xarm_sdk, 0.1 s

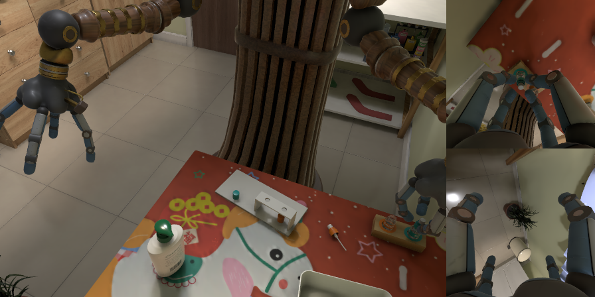R 707 -299 199, 50 -5 -87, 54 -76 35, 195, tips 0 -110 179, 110 0 179, 0 109 179, -110 0 179. L 370 554 91, 0 0 -100, 99 16 0, 34, tips 0 26 179, 26 0 179, 0 -27 179, -27 0 179. Base. Camera 1004 375 762, -63 -36 -69, -50 87 0
right.set_servo_cartesian([707.0, -299.4, 199.5, 157.8, -20.5, 43.7])
right.set_gripper_position(850)
right.move_thumb(0.0, -109.7, 179.3)
right.move_index(109.7, 0.0, 178.8)
right.move_middle(0.2, 109.3, 178.5)
right.move_ring(-109.7, 0.0, 178.8)
left.set_servo_cartesian([370.0, 554.0, 90.7, 179.8, 0.1, 99.0])
left.set_gripper_position(146)
left.move_thumb(0.0, 26.2, 178.7)
left.move_index(25.7, -0.1, 178.6)
left.move_middle(0.3, -27.0, 178.7)
left.move_ring(-27.0, 0.1, 178.8)
base.move(0.0, 0.0, 0.0)

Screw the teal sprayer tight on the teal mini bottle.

right.set_servo_cartesian([706.8, -299.4, 199.7, 157.8, -20.6, 43.7])
right.move_index(110.4, 0.0, 179.3)
right.move_middle(0.2, 109.2, 178.8)
right.move_ring(-110.4, 0.0, 179.3)
left.set_servo_cartesian([370.0, 554.0, 83.8, 179.8, 0.0, 99.0])
left.set_gripper_position(113)
left.move_thumb(0.0, 21.2, 178.7)
left.move_index(21.7, -0.1, 178.6)
left.move_middle(0.3, -22.0, 178.7)
left.move_ring(-22.0, 0.1, 178.8)
base.move(-0.1, 0.0, 0.0)
